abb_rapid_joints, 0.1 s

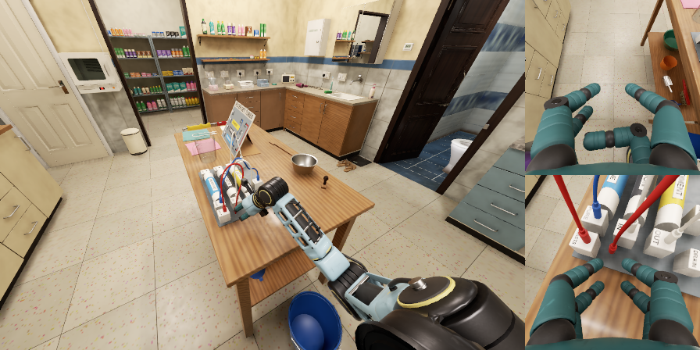R joints 20 20 -10 107 26 -84 91, 579 -211 75, 59 18 -79, 30 -95 0, 23, tips 19 -20 131, 19 20 131, -19 20 131, -19 -20 131. L joints 107 81 -84 111 -101 74 -59, 541 378 311, 67 0 -74, 0 -100 0, 32, tips 19 24 131, 19 -24 131, -19 -37 131, -19 -22 84. Torso joints 654. Base. Head -29 35. Camera 130 -41 572, 72 -39 -58, -48 -88 0
T_ROB_R: MoveAbsJ [20.0,19.7,-10.2,107.5,25.7,-83.8,90.6], vmax, fine, tool0;
T_ROB_R: g_MoveTo 23.3;
T_ROB_R: Set_thumb [18.7,-19.6,131.2];
T_ROB_R: Set_index [18.6,20.0,130.9];
T_ROB_R: Set_middle [-18.6,19.9,131.0];
T_ROB_R: Set_ring [-18.6,-20.1,130.9];
T_ROB_L: MoveAbsJ [106.6,81.3,-83.5,111.2,-100.9,74.1,-58.9], vmax, fine, tool0;
T_ROB_L: g_MoveTo 32.1;
T_ROB_L: Set_thumb [18.9,24.4,130.9];
T_ROB_L: Set_index [18.6,-23.9,131.2];
T_ROB_L: Set_middle [-18.6,-36.9,131.1];
T_ROB_L: Set_ring [-18.6,-21.5,84.4];
Set_torso [654.4];
Set_base [0.0,0.0,0.0];
Set_head [-28.7,35.0];

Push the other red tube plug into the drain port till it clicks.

T_ROB_R: MoveAbsJ [21.0,19.0,-11.0,104.4,25.2,-81.9,90.0], vmax, fine, tool0;
T_ROB_R: Set_thumb [18.7,-19.6,131.0];
T_ROB_R: Set_index [18.6,19.9,131.5];
T_ROB_R: Set_middle [-18.6,19.8,131.0];
T_ROB_R: Set_ring [-18.6,-19.7,131.6];
T_ROB_L: g_MoveTo 32.5;
T_ROB_L: Set_thumb [18.9,25.0,130.5];
T_ROB_L: Set_index [18.6,-24.0,130.6];
T_ROB_L: Set_middle [-18.6,-36.7,131.2];
T_ROB_L: Set_ring [-18.6,-21.6,84.1];
Set_base [0.0,0.1,0.0];
Set_head [-28.6,35.0];
